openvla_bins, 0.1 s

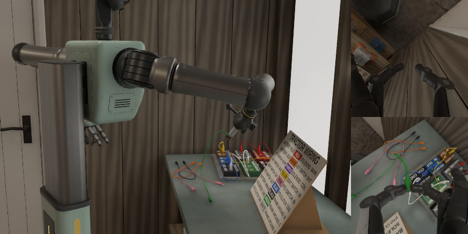R 236 86 1649, -37 66 66, 56 -41 72, 5, tips 0 -14 129, 23 86 141, 0 9 131, -23 86 141. L -424 123 1909, 5 97 25, -79 -11 60, 21, tips 0 21 145, 23 -103 129, 0 -19 146, -23 -102 129. Base. Camera 606, 1 -98 -19

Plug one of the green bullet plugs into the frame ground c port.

128 128 128 128 128 128 0 128 128 128 128 128 128 128 128 128 128 128 128 147 129 130 128 151 123 44 128 128 128 128 128 128 128 128 128 128 128 128 128 128 128
